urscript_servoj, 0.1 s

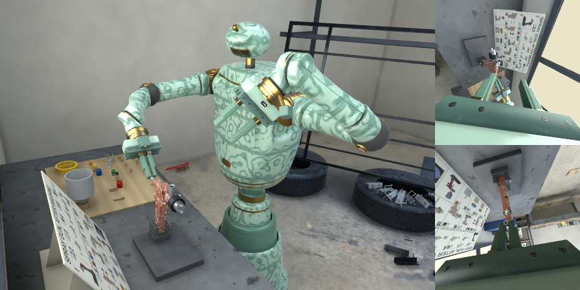R joints 91 9 -89 72 126 -52 155, 536 144 222, 2 77 -63, -100 2 -1, 7. L joints 2 90 42 112 -100 94 -110, 439 402 435, 62 -35 -71, 70 -18 70, 52. Torso joints 339. Base. Camera 887 1039 708, -51 -77 -37, -84 54 4
servoj([1.5803, 0.1529, -1.5449, 1.2510, 2.1986, -0.9032, 2.7038]) # right
rq_move(238) # right
servoj([0.0310, 1.5718, 0.7267, 1.9480, -1.7535, 1.6387, -1.9221]) # left
rq_move(135) # left
set_torso([0.339])
set_base([0.000, 0.000, 0.0000])

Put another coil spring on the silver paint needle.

servoj([1.5793, 0.1365, -1.5415, 1.2315, 2.2055, -0.9101, 2.7010]) # right
rq_move(254) # right
servoj([0.0306, 1.5730, 0.7262, 1.9474, -1.7526, 1.6381, -1.9219]) # left
set_base([0.000, 0.000, 0.0003])
